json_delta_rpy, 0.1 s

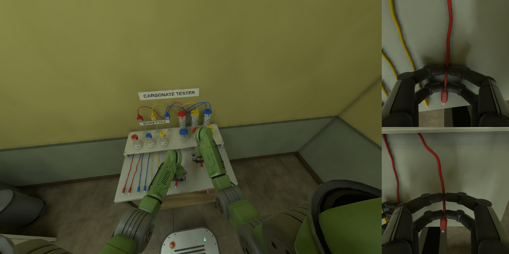R 518 -132 78, 0 0 -100, 1 -100 0, 0, tips 18 -10 132, 18 6 132, -18 5 131, -18 -11 131. L 451 32 -1, 0 0 -100, -21 -98 0, 1, tips 18 10 131, 18 -7 131, -18 -9 132, -18 9 132. Base. Camera 113 -11 830, 68 -9 -73, -13 -99 0

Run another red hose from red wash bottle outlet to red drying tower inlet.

{"left": {"position": {"x": 2.3, "y": 0.2, "z": 13.2}, "rotation": {"roll": -0.1, "pitch": -0.3, "yaw": -0.1}, "grip": 0.00, "thumb": {"thumb_x": 0.0, "thumb_y": -1.6, "thumb_z": -0.6}}}
